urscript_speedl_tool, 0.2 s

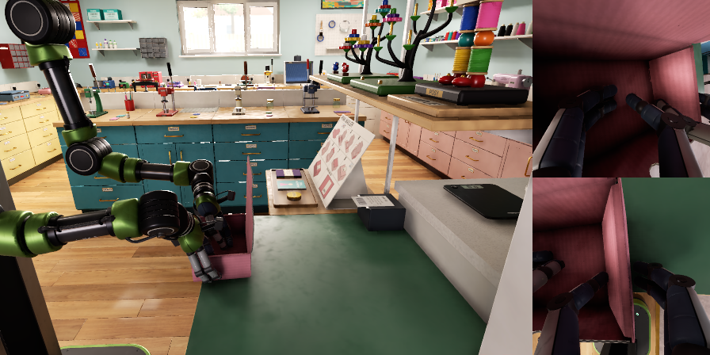R -137 487 666, 37 92 12, 11 8 -99, 34, tips 0 -26 145, 12 25 147, -12 25 147. L -123 486 776, 41 78 -47, -15 -46 -88, 11, tips 0 15 146, 12 -14 147, -12 -13 146. Base. Camera 514, -1 35 94, 100 1 0

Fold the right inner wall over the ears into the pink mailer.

speedl(in_tool([0.002, 0.000, 0.001, 0.00, 0.00, 0.00]), a=5) # right
rq_move(189) # right
set_thumb([0.000, 0.000, 0.000]) # right
set_index([0.000, -0.011, 0.000]) # right
set_middle([0.000, -0.011, 0.000]) # right
speedl(in_tool([0.000, 0.000, 0.000, 0.00, 0.00, 0.00]), a=5) # left
rq_move(189) # left
set_thumb([0.000, 0.000, 0.000]) # left
set_index([0.000, 0.000, 0.000]) # left
set_middle([0.000, 0.000, 0.000]) # left
set_base([0.000, 0.000, 0.00])
